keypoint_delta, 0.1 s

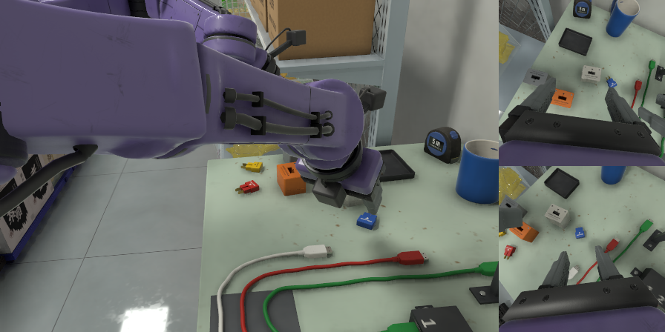R 133 330 479, 35 80 49, 81 0 -58, 50. L 85 294 646, 59 79 18, 29 0 -96, 94. Camera 439, -3 49 87, 100 6 0

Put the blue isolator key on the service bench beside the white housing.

R488470478465500522531501477 L500500500
